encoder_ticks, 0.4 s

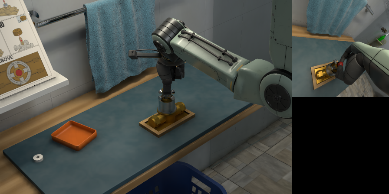R joints 18 -10 108 -28 -73 50, 442 -203 130, 0 0 -100, 41 -91 0, 2, tips 22 40 128, 25 69 130, 8 52 80, -13 49 71. Torso joints 786. Camera -98 792 814, 45 -72 -53, -87 -50 -6
2256,1936,3276,1731,1214,2615,2,22,40,128,25,69,130,8,52,80,-13,49,71,786

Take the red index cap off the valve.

2257,1936,3289,1733,1204,2609,0,24,57,120,28,52,121,8,53,77,-14,51,67,786
